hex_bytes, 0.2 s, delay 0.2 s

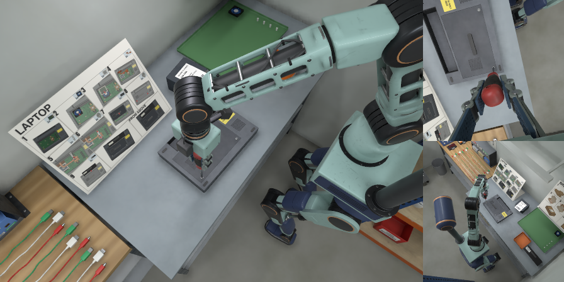R -31 692 289, 1 100 1, 78 0 -63, 31. Base. Camera 884, 0 89 45, 100 0 0

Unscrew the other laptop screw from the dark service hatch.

8018158007F87EE274FF1800800800
